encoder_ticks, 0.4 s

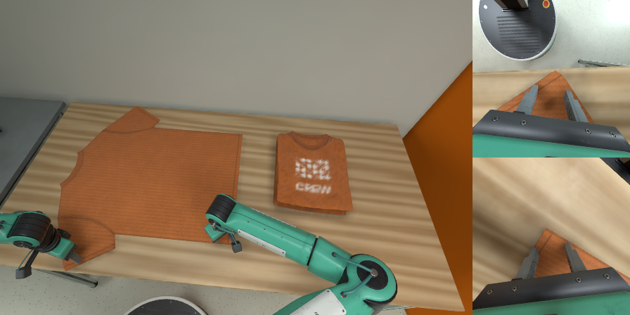R joints 83 61 -97 127 -101 81 -155, 446 -260 26, 1 0 -100, -68 74 -1, 50. L joints 89 61 -108 142 80 -79 70, 326 231 28, -10 0 -99, 22 98 -2, 50. Torso joints 563. Base. Camera 183 -317 884, 56 4 -83, 9 -100 1
2988,2738,947,3489,894,2975,280,50,3063,2736,815,3667,2962,1144,2842,50,563,0,0,2048

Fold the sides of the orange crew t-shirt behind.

2972,2733,939,3480,875,2961,280,50,3055,2733,790,3656,2934,1163,2840,50,563,0,0,2048
